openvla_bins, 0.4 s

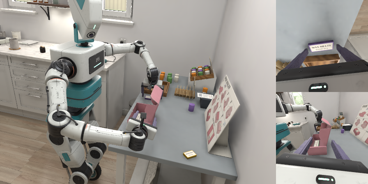R 40 127 1032, 17 -24 95, 93 36 -7, 84. L 107 31 1543, 2 62 78, -98 -13 12, 128. Base. Camera 1554, 7 -90 -42

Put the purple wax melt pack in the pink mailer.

128 128 128 128 128 128 167 128 130 130 128 127 128 255 128 128 128
